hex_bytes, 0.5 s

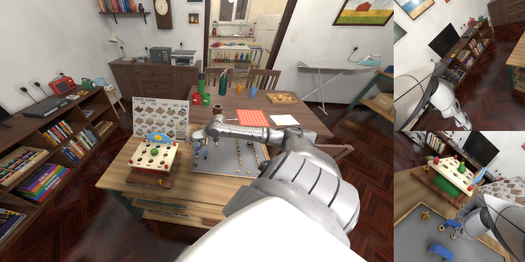R 4 638 544, 0 100 1, -99 0 13, 9, tips 16 37 134, 25 63 136, 7 62 135, -11 40 67. L -512 227 -141, 0 100 0, 84 -1 -55, 104, tips 9 10 133, 25 -112 135, 6 -113 135, -11 -113 131. Base. Head -42 42. Camera 719, 0 67 74, 100 0 0

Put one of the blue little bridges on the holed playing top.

804802792800800800FFF800800800800800800800800800800800800800800800800800800000800800800800800800800800800800800800800800800800800
